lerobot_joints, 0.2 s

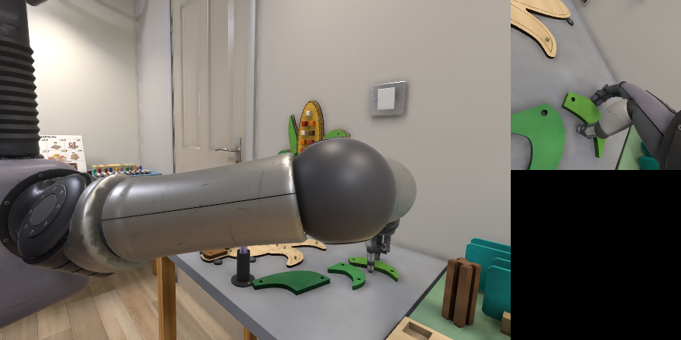R joints 144 72 23 86 -76 -41 3, 534 -417 12, 0 0 -100, 100 3 0, 48, tips 13 9 105, 20 70 105, 6 70 105, -8 34 55. Torso joints 606. Base. Camera -74 -477 286, 84 52 -13, 53 -85 2
{"j1.pos": 144.4, "j2.pos": 72.0, "j3.pos": 23.5, "j4.pos": 86.3, "j5.pos": -76.2, "j6.pos": -40.8, "j7.pos": 3.1, "grip.pos": 60, "thumb_x.pos": 12.5, "thumb_y.pos": 9.0, "thumb_z.pos": 104.6, "index_x.pos": 19.8, "index_y.pos": 69.9, "index_z.pos": 105.1, "middle_x.pos": 5.6, "middle_y.pos": 69.5, "middle_z.pos": 104.9, "ring_x.pos": -8.3, "ring_y.pos": 34.0, "ring_z.pos": 55.5, "t1.pos": 605.9, "forward.pos": 0.0, "left.pos": 0.0, "turn_left.pos": 0.0}

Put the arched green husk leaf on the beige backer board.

{"j1.pos": 144.2, "j2.pos": 72.0, "j3.pos": 23.5, "j4.pos": 86.3, "j5.pos": -76.1, "j6.pos": -40.7, "j7.pos": 3.0, "grip.pos": 51, "thumb_x.pos": 12.4, "thumb_y.pos": 14.1, "thumb_z.pos": 104.5, "index_x.pos": 19.9, "index_y.pos": 64.9, "index_z.pos": 105.1, "middle_x.pos": 5.6, "middle_y.pos": 64.5, "middle_z.pos": 104.9, "ring_x.pos": -8.3, "ring_y.pos": 34.0, "ring_z.pos": 55.6, "t1.pos": 605.8, "forward.pos": 0.0, "left.pos": 0.0, "turn_left.pos": 0.0}
